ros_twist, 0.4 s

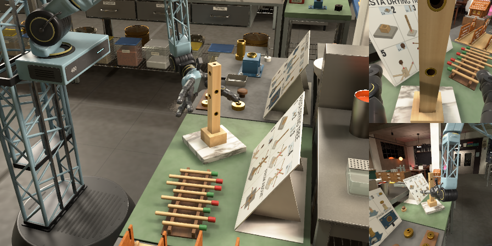R 690 9 182, 66 -71 -24, -73 -68 0, 152, tips 0 -93 176, 30 124 157, 0 90 178, -30 124 157. Camera 1030 -1271 872, -29 81 -50, 95 32 -2

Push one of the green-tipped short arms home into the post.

twist: {linear: {x: -0.118, y: 0.053, z: 0.036}, angular: {x: 0.72, y: -0.05, z: -0.19}}
gripper: {position: 0.134}
thumb: {thumb_x: 0.000, thumb_y: 0.036, thumb_z: 0.000}
index: {index_x: 0.000, index_y: 0.000, index_z: 0.000}
middle: {middle_x: 0.000, middle_y: -0.035, middle_z: -0.002}
ring: {ring_x: 0.000, ring_y: 0.000, ring_z: 0.000}
